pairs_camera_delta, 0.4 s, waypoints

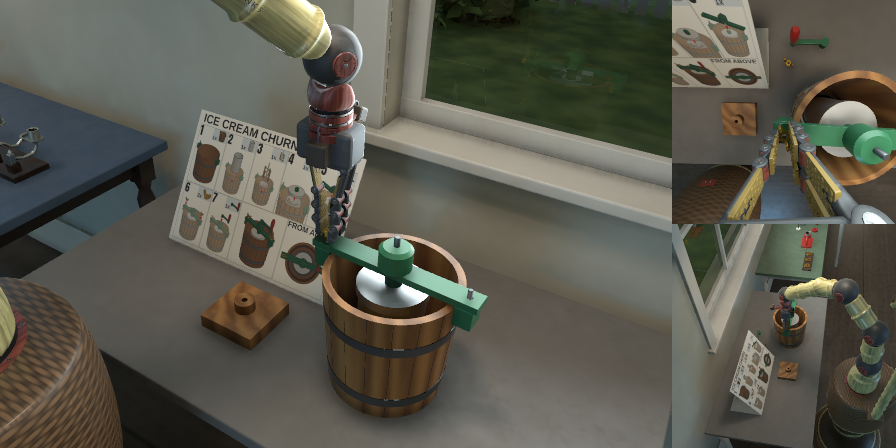R -12 1 967, -2 82 57, 88 29 -38, 15. Base. Camera 809, 2 -83 -56

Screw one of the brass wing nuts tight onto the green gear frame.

position x=+0 y=-1 z=+0 rotation rx=-0.6 ry=+19.4 rz=+13.4 grip=+35 | base forward=+0 left=+0 turn_left=+0.0
